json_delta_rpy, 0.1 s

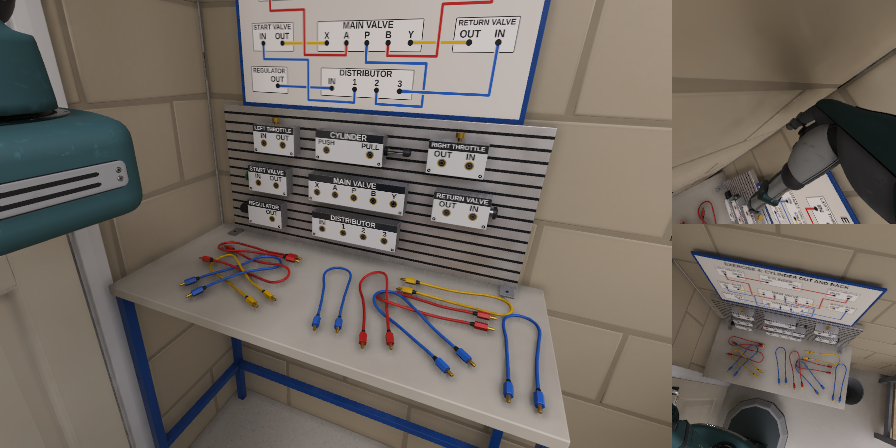R 564 368 770, 0 0 -100, 82 57 0, 72, tips 15 -12 123, 16 105 124, 6 44 75. Camera -62 -390 466, 82 42 -39, 46 -89 2

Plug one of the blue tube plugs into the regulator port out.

{"arm": {"position": {"x": 0.7, "y": -9.1, "z": -20.0}, "rotation": {"roll": 0.5, "pitch": 0.2, "yaw": -1.5}, "grip": 0.70}}
